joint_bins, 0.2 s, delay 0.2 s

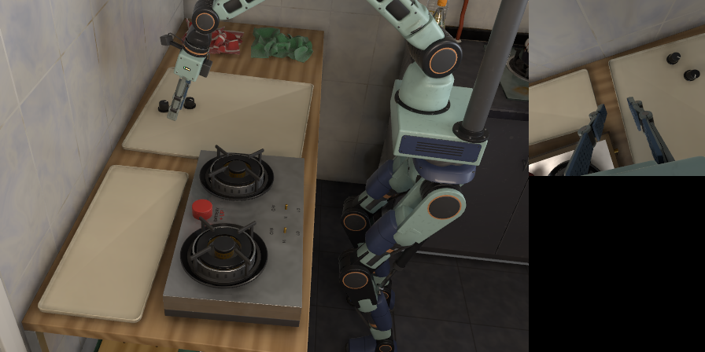R joints -18 43 -9 80 5 40 9, 685 120 965, 31 1 -95, 0 -100 -1, 48. Torso joints 376. Base. Camera 302 1383 1785, 8 -78 -62, -99 -14 5

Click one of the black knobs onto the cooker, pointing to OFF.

146 144 129 105 132 135 121 89 128 128 128 128
